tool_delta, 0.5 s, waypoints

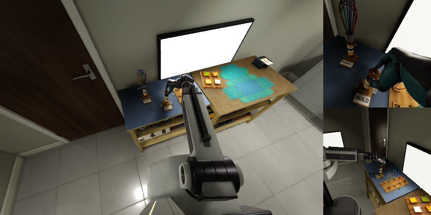R 42 719 627, -34 94 -9, -25 0 97, 13, tips 16 21 122, 15 66 123, 7 33 73, -8 29 66, -17 31 58. Base. Camera 892, 0 84 55, 100 0 0

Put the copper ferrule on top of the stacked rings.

R494499517500500500487t500511497i501491499m500499499r500500497l501500500 B500500500
